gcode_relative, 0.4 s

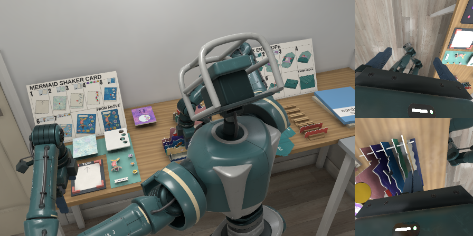R 368 -186 64, 0 0 -100, -87 50 0, 1. L 310 379 300, 1 0 -100, 75 -66 1, 110. Base. Camera -359 585 1005, 57 -56 -60, -72 -69 -4

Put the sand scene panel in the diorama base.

T1 G91 G1 X-0.1 Y-0.2 Z-9.1 A0.0 B0.0 C0.0 S0.1
